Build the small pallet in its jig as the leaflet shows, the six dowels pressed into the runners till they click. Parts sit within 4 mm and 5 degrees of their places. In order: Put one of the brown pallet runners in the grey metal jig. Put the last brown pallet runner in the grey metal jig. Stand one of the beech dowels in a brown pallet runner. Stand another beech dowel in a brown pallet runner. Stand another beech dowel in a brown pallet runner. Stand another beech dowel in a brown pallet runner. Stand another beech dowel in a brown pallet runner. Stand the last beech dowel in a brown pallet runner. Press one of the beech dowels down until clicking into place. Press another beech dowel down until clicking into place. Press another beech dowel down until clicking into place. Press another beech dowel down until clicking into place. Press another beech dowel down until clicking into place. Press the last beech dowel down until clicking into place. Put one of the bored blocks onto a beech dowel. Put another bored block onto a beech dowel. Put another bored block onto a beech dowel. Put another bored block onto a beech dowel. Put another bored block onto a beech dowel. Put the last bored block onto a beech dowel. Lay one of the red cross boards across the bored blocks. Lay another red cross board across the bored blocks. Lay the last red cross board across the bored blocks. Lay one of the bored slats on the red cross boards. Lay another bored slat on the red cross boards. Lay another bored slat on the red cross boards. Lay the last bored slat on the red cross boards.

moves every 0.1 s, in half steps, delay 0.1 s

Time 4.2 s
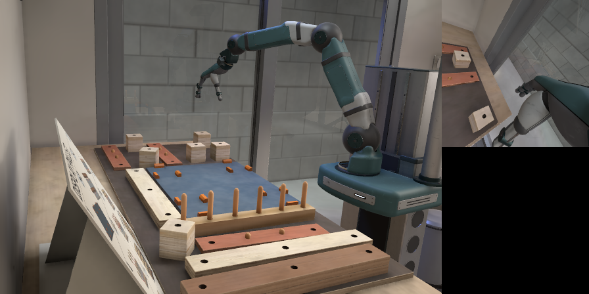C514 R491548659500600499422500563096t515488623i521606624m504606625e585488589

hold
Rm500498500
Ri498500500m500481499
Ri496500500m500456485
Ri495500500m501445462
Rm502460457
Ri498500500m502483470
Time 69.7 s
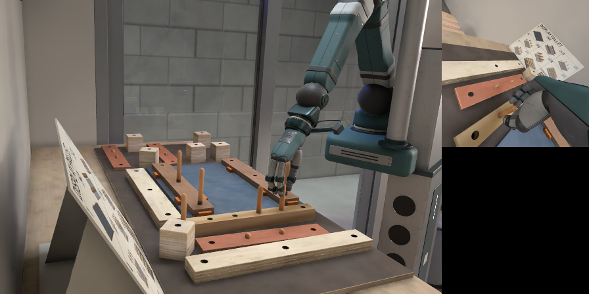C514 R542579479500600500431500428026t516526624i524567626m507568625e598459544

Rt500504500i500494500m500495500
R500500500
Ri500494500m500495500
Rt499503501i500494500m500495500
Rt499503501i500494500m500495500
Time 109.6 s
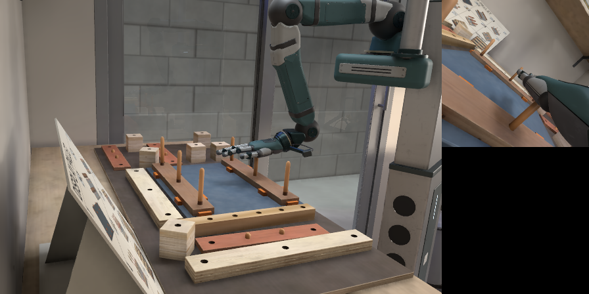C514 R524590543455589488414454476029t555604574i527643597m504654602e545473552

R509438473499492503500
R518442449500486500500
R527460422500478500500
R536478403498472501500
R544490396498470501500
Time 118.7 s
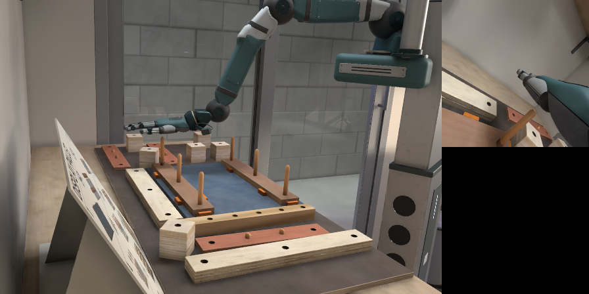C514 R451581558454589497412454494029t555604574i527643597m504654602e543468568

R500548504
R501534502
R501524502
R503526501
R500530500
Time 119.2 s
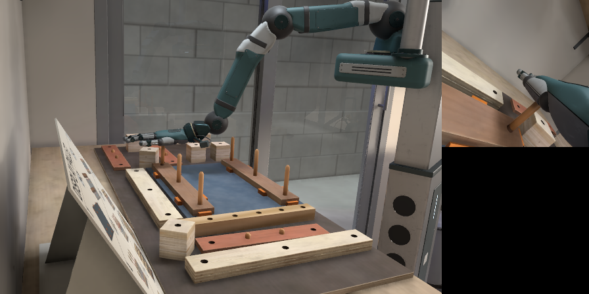C514 R451590560453588497412453494029t555604574i527643597m504654602e543479569

R502536499
R502532499
hold
hold
R503516498
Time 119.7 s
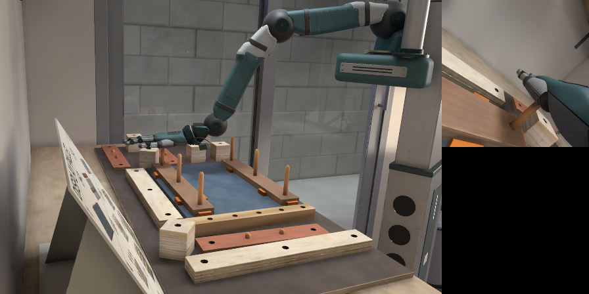C514 R451591560453588497412453494029t555604574i527643597m504654602e543482569

R503502498
R502484499
R501462497
R501438497
R502424499
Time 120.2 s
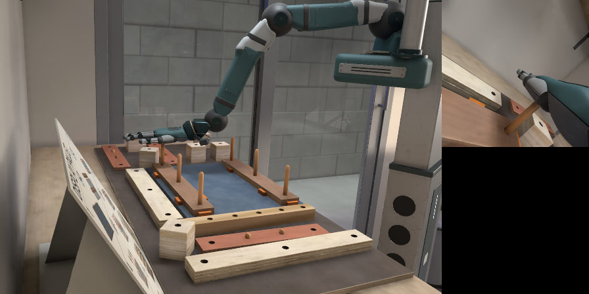C514 R451586559453588497412453494029t555604574i527643597m504654602e543477569

R500418500
R498418501
R500420500
R500424500
R500438500
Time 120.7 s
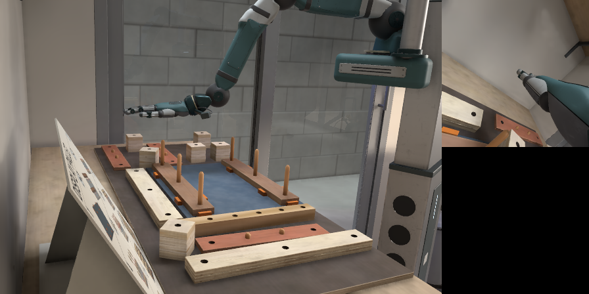C514 R451565559453588497412452494029t555604574i527643597m504654602e544458569

R500454500
R500476500
R500492500
hold
hold
Rt503498501i500499502m500499500
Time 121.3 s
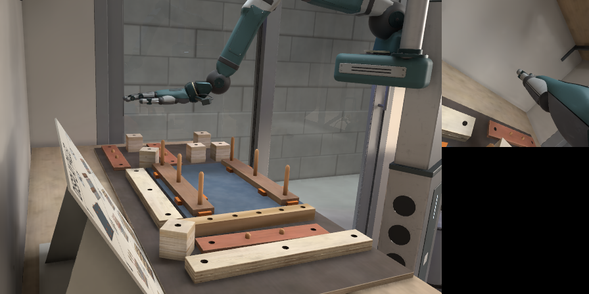C514 R451557559453588497412453494029t555604574i527643597m504654602e546449569

Rt519481511i499491510m500493506
Rt522453530i498479519m501481515
Rt500425543i498470522m502468519
Rt456411540i498473517m502466516
Rt445429521m501476508
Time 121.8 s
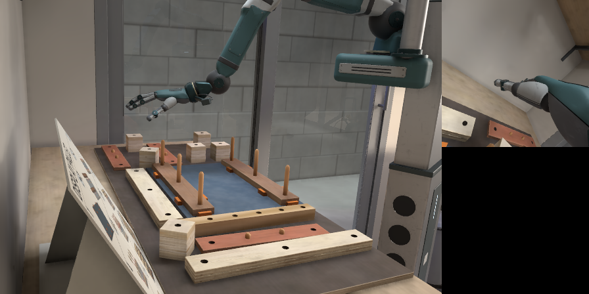C514 R451557559453588497412453494062t571546612i525618618m506627621e546449569

Rt459460504i499492503m500486502
Rt482481497
Rt489492498m500497500
R498498508500502496500t493512500i500489500m500487500
R492498521501504486500t496515501m500487501
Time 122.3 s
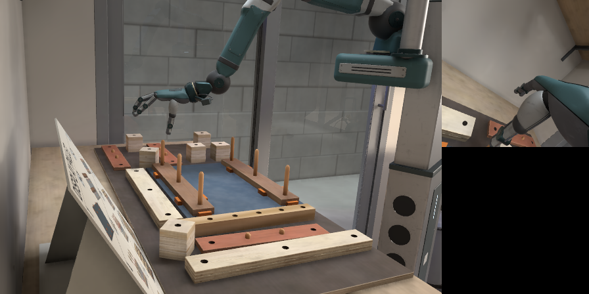C514 R451557559453588497412453494096t518489624i523602626m506606625e546449569

R486502534500506477500t499513500i501491499m500487500
R483514545501508471500t500504499m500495500
R482530551501508467500t500501500i500497500m500495500
R481546554500508465500
R480558552500510465500
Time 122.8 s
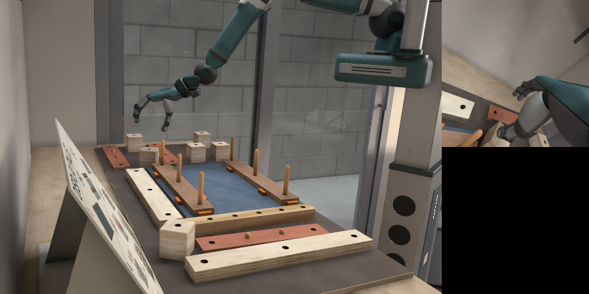C514 R448562570475597499403475500071t516504624i524590625m506590625e546450574

R480562552498508466500
R485560544499508472500
R491556531500506481500
R495542519499502491500
hold
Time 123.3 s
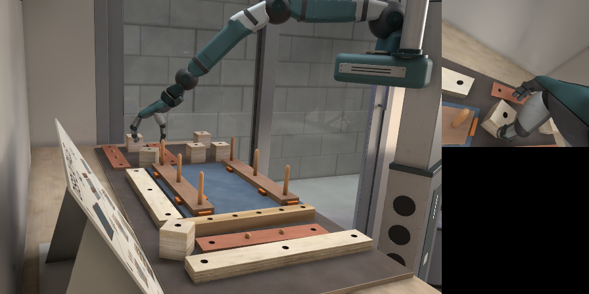C514 R445578580499600499400499506070t516504625i524589625m506589625e543467579

R499504503500500500500
R501498502
hold
R500508500
R500524500
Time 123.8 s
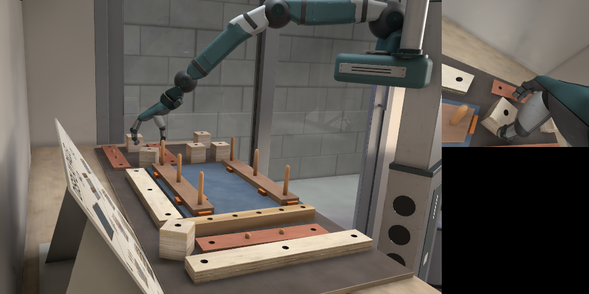C514 R445579581500600499400500506070t516504625i524589625m506589625e543471579

R500532500
R500532500
R500526500
R501522502
R500516500
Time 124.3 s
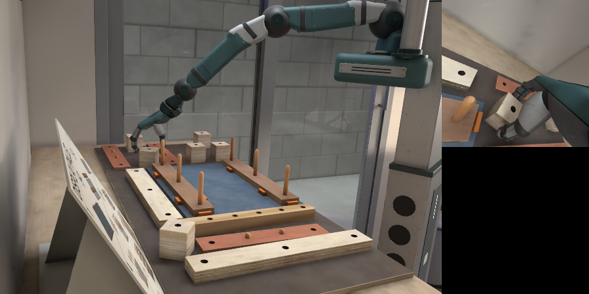C514 R445586581500600499400500506070t516504625i524589625m506589625e543478579

hold
hold
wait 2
Rt500504500i500495500m500495500
hold
Rt500504500i500495500m500495500
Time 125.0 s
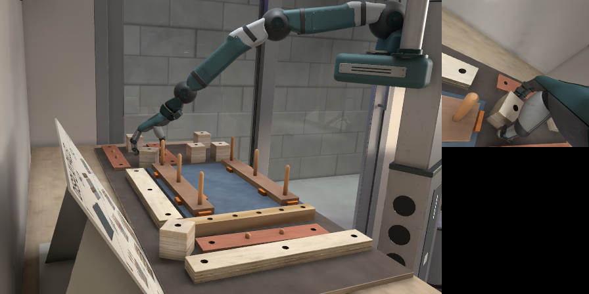C514 R445588581500600499400500506068t516505625i523588625m506588625e543480579

Rt500504500i500495500m500495500
Rt500504500i500495500m500495500
Rt500504500i500495500m500495500
Rt500504500i500495500m500495500
Rt500499500i500499500m500498500
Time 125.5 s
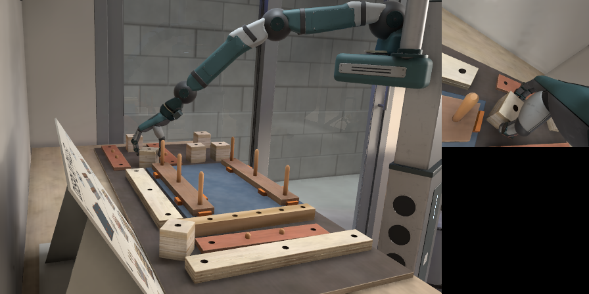C514 R445588581500600499400500506053t516511625i524579625m506579626e543480579

Rt500505500i500499500
Rt500512499i500496500m500496499
Rt501516498i500494499m500494498
hold
R501486502t501515498i499491499m500491498
R501462502
R504436500
R515418493
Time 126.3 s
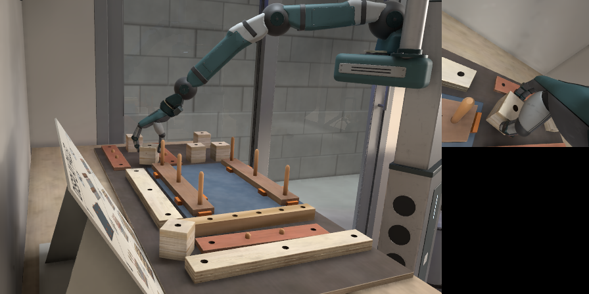C514 R445583581499600499400499506050t516513624i524578625m506578625e543476579

R532408487499498498500
R550404481
R563406476499496498500
R569410472
R580430470501494497500
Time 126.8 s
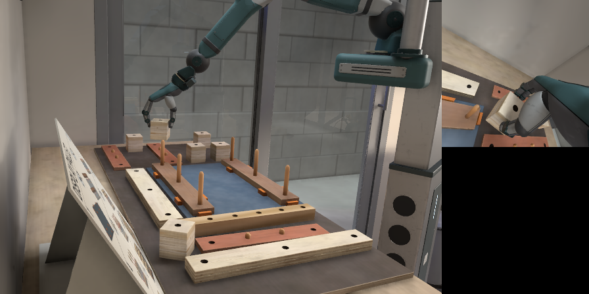C514 R456560576499600499400499505050t516513624i524578625m506578625e546448578

R595464463501492497500
R605490457501492497500
R609500456499492498500
R608500457499492498500
R609500456499490498500
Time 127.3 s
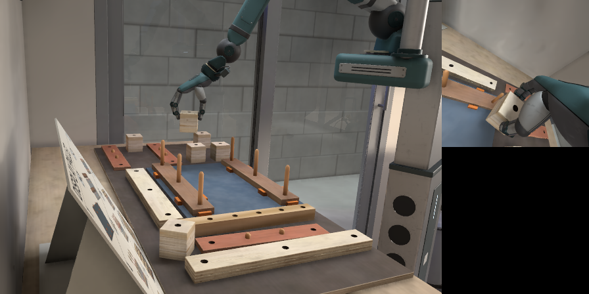C514 R481553567499600499400499498050t516513624i524577625m506578625e556427573

R609500456499490498500
R608502455499488498500
R608502455501488497500
R608500455501486497500
R607500456500486500500
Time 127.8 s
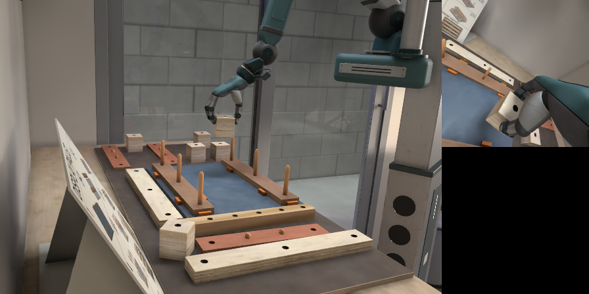C514 R509553556500600499401500488050t516513624i524577625m506578625e563417567

R605500457500486500500
R587506463499486498500
R565516472501490497500
R536520482499494498500
R515512491
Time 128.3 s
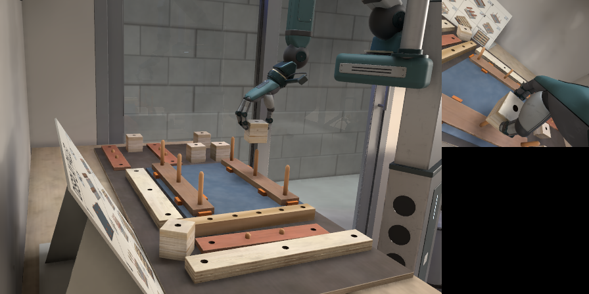C514 R531555547500600499403500477050t516513624i524577625m506578625e567414561

hold
hold
hold
hold
R498510501499502498500
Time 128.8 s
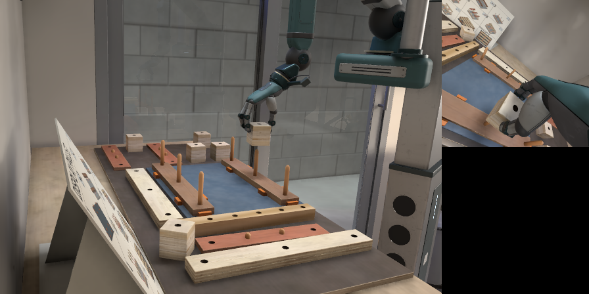C514 R532556547500600499403500477050t516513624i524577625m506578625e566415559

R498520501
R500524500497502499500
R500522500
R500526500
R499530503500500500500
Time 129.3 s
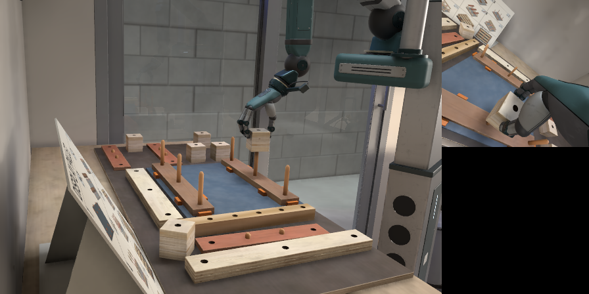C514 R531561546500600498402500479050t516513624i524577625m506578625e563420559

R501538502
R500544500501498502500
R499542498506492501500
R502536499508486502500
R502530499511484503500
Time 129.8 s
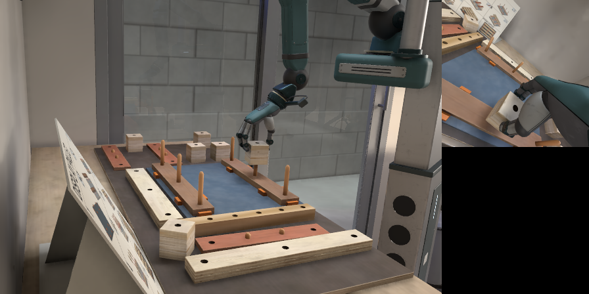C514 R531571546500600500403500475050t516513624i524577625m506578625e556429557

R502528499509484504500
R501528497509484504500
R502528499509484504500
R500526500507488503500
R500522500504494502500
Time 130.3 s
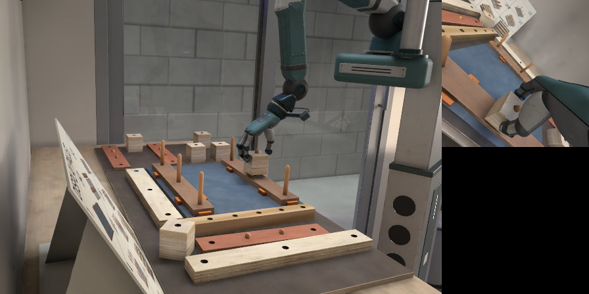C514 R531579546496600509408500462050t516513624i524577625m507578625e553437555

R500514500
R500504500
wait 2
Rt501512499i500494499m500494499
Rt500504500i500498500m500498500
Rt500499500i500501500m500501500
Rt500497500i500503500m500503500
Rt500495500i500505500m500505500
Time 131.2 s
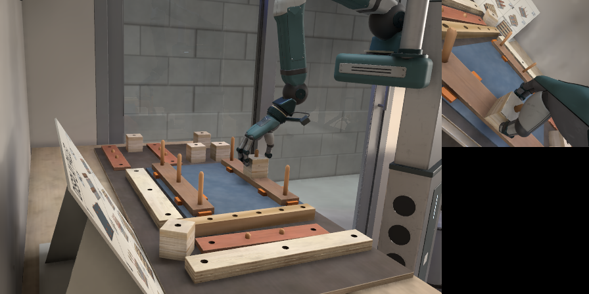C514 R531581546495599510408500460052t516511624i524578626m507578626e551440554

Rt500491500i500511500m500511500
Rt500495500i500509500m500509500
Ri500505500m500505500
R500496500
R500478500
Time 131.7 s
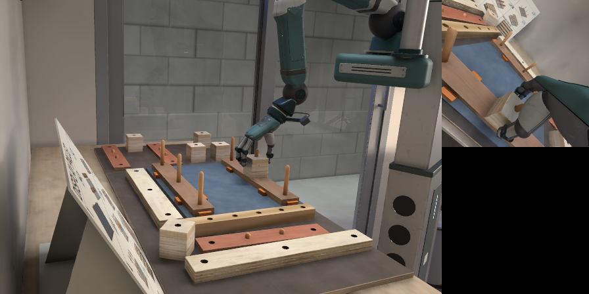C514 R531581546495599510408500460070t516504624i524589626m507589626e551441554

R499456503
R497440514503500501500
R490438530505500504500
R479460557510502508500
R469486583515502509500
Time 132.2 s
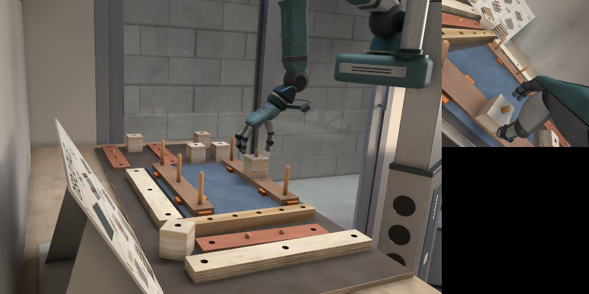C514 R530570549494599512408499460070t516504624i524589626m507589626e556430557

R461504597518502510500
R459510598519504512500
R462512598519504512500
R463512600521502511500
R463512600522502510500
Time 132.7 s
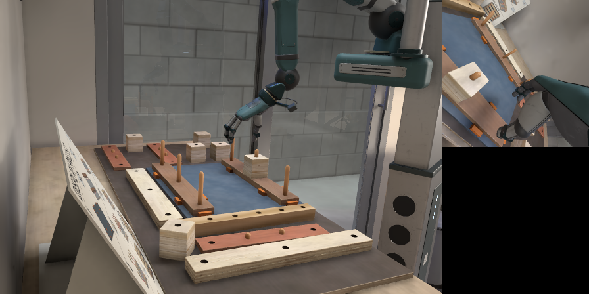C514 R521570572485595526407496462070t516504624i524589626m507589626e553431573

R463512600522500510500
R463512600523500507500
R464512597523500507500
R464512595522500505500
R466514589522498505500
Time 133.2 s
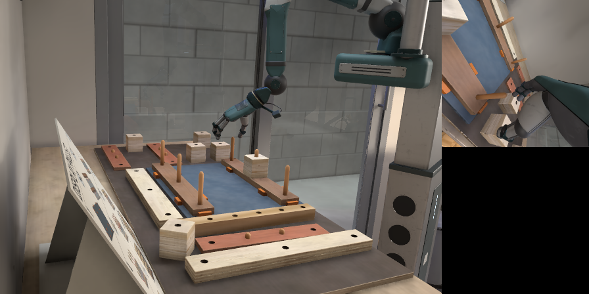C514 R511573598479587544408497462070t516504624i524589626m507589626e551438588

R476524569518498503500
R485530544511500503500
R494522520506500501500
hold
hold
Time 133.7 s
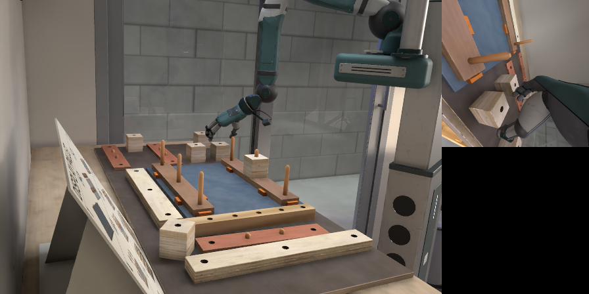C514 R505578613477580555408500461070t516504624i524589626m507589626e550446596

hold
hold
R500518500
R500534500499502498500
R500540500
R498532501
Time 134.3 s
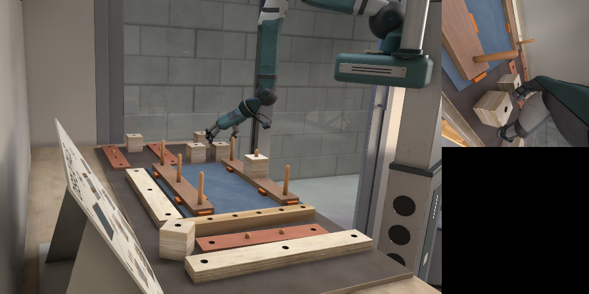C514 R505582613477580555408500461070t516504624i524589626m507589626e549449597

R500526500
R502522499
hold
R500504500500500500500
hold
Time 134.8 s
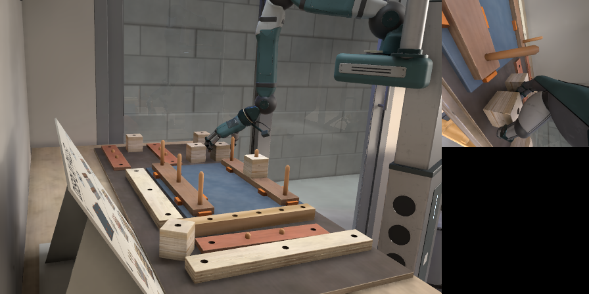C514 R505588613477581555408500461070t516504624i524589626m507589626e547455597

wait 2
Rt500506500i500496500m500495500
hold
Ri500496500m500495500
Rt499505500i500496500m500495500
Ri500496500m500495500
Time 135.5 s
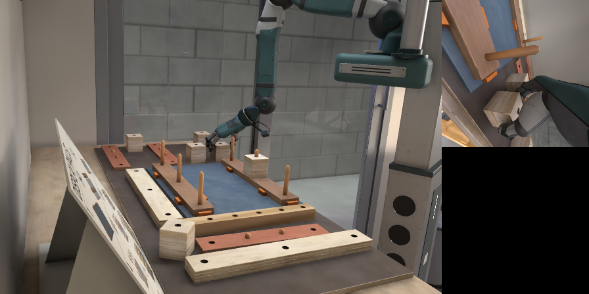C514 R505588613477581555408500461060t516510624i524585626m507584626e547455597

Rt500504500i500496500m500495500
Rt500504500i500495500m500494500
Rt500499500i500495500m500499500
Ri500495500m500500499
R500500500t500506500i500499500m500497499
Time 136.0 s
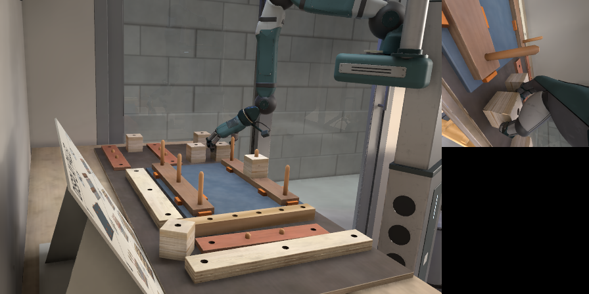C514 R505588613477581555408500461053t515511624i524579626m507579626e547455597

Rt501513499i500497499m500494498
Rt501518498i499495499m500492498
R500496500t501516498i499494499
R500478500i499493499m499491498
R499454498
